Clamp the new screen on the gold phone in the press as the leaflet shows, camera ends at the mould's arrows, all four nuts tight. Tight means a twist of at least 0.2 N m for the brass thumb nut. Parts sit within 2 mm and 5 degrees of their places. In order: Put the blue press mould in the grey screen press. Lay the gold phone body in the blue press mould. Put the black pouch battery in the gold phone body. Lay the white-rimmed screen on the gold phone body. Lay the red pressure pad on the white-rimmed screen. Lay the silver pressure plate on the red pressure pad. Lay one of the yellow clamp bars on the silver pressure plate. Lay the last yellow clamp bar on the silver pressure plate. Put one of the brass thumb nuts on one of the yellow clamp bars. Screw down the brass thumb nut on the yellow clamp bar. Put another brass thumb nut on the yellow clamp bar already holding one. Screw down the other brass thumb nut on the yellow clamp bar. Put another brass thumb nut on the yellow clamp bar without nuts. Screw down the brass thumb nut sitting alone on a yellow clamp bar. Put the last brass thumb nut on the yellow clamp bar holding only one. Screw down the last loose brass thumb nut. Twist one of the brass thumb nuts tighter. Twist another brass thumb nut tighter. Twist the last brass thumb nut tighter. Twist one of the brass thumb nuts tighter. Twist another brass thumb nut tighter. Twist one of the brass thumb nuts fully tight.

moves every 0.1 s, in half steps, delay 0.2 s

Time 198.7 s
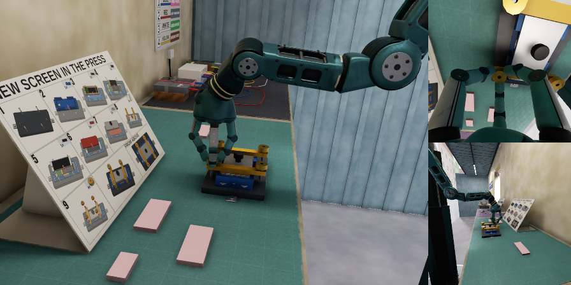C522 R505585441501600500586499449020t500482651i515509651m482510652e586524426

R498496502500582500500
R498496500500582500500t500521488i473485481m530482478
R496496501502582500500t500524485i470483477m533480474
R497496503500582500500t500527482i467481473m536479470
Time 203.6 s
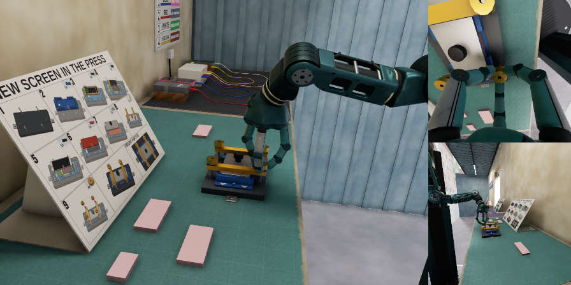C522 R533585436501600500558499419020t500483651i515509651m482510652e608531423

R497496503500582500500t500527482i467481473m536479470
R497496503500576500500
R497496503500548500500m535479471
Rt500526483
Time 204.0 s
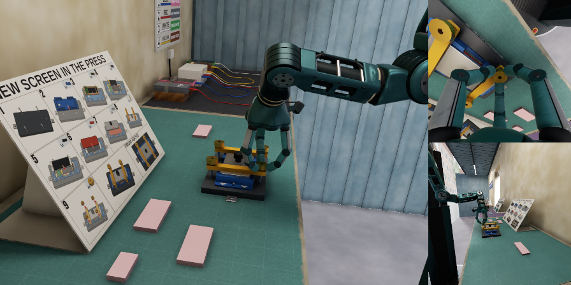C522 R533585436500600500500500400019t500484651i515509651m483510651e599529422

hold
R497496503500500500500
Rt500520488i474485481m528483480
R497494503500496500500t500507497i490494495m511494495
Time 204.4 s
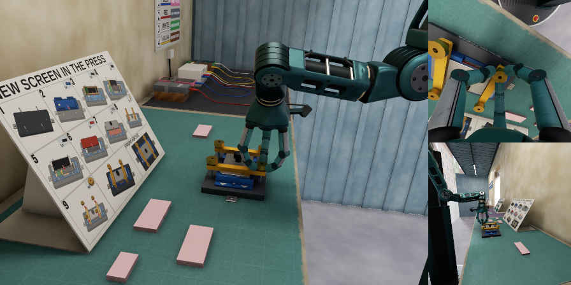C522 R533585436500600500479500402019t500484651i515509651m483510651e595528422

R497494503500494500500t500499500i500500501m499500500
R497494503500494500500t500499500i501500500
R497496503500492500500t500499499i500500499m499501499
R498498502498492500500t500498500i500500499m498501500
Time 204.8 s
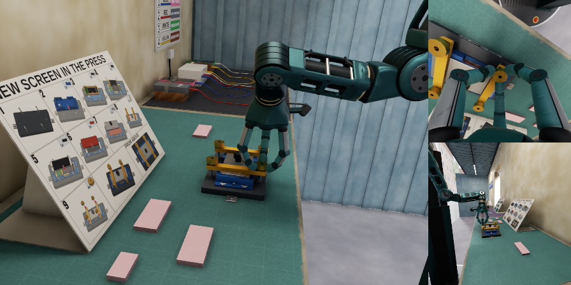C522 R533584436500600501481501402023t500482651i518510652m482511652e595528422

R500498500498486500500t500494500i503502498m495503500
R500500500500458500500t500493501i504502499
R502504500500426500500t500494501i505503500m496502501
R502504500500412500500t500496501i503502501
